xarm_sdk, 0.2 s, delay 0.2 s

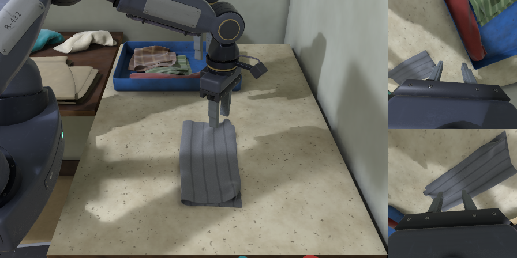R 544 39 92, -1 -1 -100, -60 -80 1, 46. L 538 261 151, 0 -5 -100, 64 77 -4, 46. Base. Camera 399 -711 611, 9 80 -59, 99 -11 0
right.set_servo_cartesian([544.0, 39.2, 92.2, 179.3, -0.1, -36.6])
right.set_gripper_position(352)
left.set_servo_cartesian([538.4, 260.8, 151.4, -177.5, 1.8, 140.5])
left.set_gripper_position(352)
base.move(0.0, 0.0, 0.0)

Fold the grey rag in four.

right.set_servo_cartesian([538.0, 78.5, 71.6, 178.4, -1.4, -24.5])
left.set_servo_cartesian([528.4, 288.0, 156.7, -176.6, 2.5, 154.1])
